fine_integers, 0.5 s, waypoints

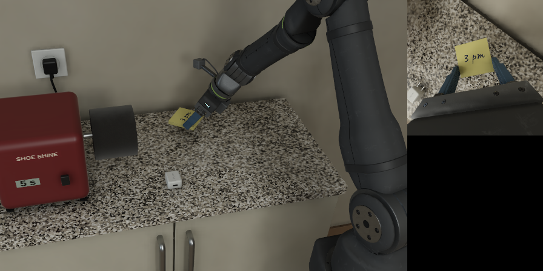R 235 -582 59, 43 -33 -84, -61 -79 0, 75. Camera 541 514 864, -23 -76 -61, -96 26 5
23455,-58159,5861,26959,-9183,7983,7485

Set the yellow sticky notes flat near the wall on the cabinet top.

13443,-62317,5220,22382,-16369,5903,6495
